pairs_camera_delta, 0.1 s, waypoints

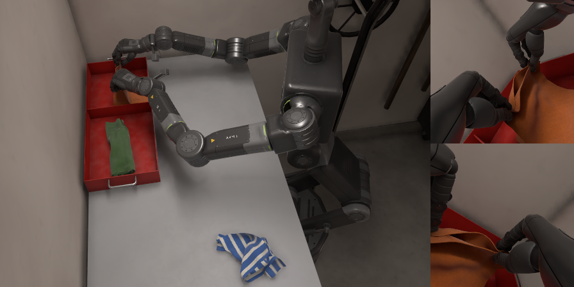R -389 -322 1676, -52 54 66, -85 -30 -43, 0, tips 16 41 125, 23 53 126, 8 52 126, -12 47 122, -28 49 109. L -364 -223 1607, -42 28 86, 68 73 10, 0, tips 16 -40 126, 22 -52 126, 4 -46 125, -13 -47 122, -28 -49 110. Base. Camera 1234, 0 -62 -79

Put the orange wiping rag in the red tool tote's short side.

R: position x=-23 y=+19 z=+18 rotation rx=-0.1 ry=-0.5 rz=+1.2 grip=+1 thumb thumb_x=+5 thumb_y=+43 thumb_z=-26 index index_x=-5 index_y=-27 index_z=-13 middle middle_x=-4 middle_y=-14 middle_z=-8 ring ring_x=+0 ring_y=+1 ring_z=+0 little little_x=+0 little_y=+1 little_z=+0 | L: position x=-20 y=+16 z=+15 rotation rx=-1.8 ry=+1.6 rz=-1.9 grip=+1 thumb thumb_x=+5 thumb_y=-48 thumb_z=-27 index index_x=-4 index_y=+27 index_z=-14 middle middle_x=+1 middle_y=+12 middle_z=-6 little little_x=+0 little_y=+0 little_z=+0 | base forward=+0 left=+0 turn_left=+0.0
